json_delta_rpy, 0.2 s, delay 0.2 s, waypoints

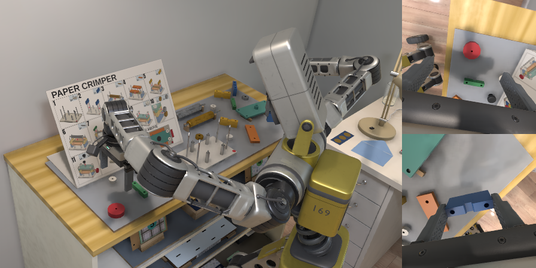R 234 -519 88, 0 -1 -100, -84 -54 0, 71. L 486 223 169, 0 0 -100, 93 -36 0, 110. Base. Camera -96 1053 1016, 31 -77 -56, -89 -44 10

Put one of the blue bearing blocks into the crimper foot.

{"right": {"position": {"x": 41.5, "y": 79.0, "z": 34.6}, "rotation": {"roll": 0.3, "pitch": 0.3, "yaw": -17.3}, "grip": 0.56}, "left": {"position": {"x": 0.1, "y": 0.1, "z": -0.1}, "rotation": {"roll": 0.0, "pitch": 0.0, "yaw": -0.3}}, "base": {"forward": -0.1, "left": 0.0, "turn_left": 0.0}}
